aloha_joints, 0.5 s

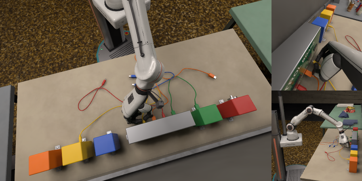R joints 21 44 79 -46 46 109, 761 -328 847, 47 12 -88, -28 -92 -27, 0, tips 25 52 155, 26 78 157, 9 64 88, -15 62 79, -32 60 72. Torso joints 479. Base. Camera 815 -380 1510, -29 16 -94, 60 80 -4
[0.362, 0.770, 1.378, -0.804, 0.803, 1.896, 0.00, 0.025, 0.052, 0.155, 0.026, 0.078, 0.157, 0.009, 0.064, 0.088, -0.015, 0.062, 0.079, -0.032, 0.060, 0.072, 0.479, 0.000, 0.000, 0.000]

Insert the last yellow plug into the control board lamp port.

[0.362, 0.761, 1.392, -0.806, 0.800, 1.900, 0.00, 0.028, 0.063, 0.150, 0.028, 0.066, 0.150, 0.009, 0.065, 0.086, -0.015, 0.062, 0.077, -0.032, 0.060, 0.071, 0.479, 0.000, 0.000, 0.000]
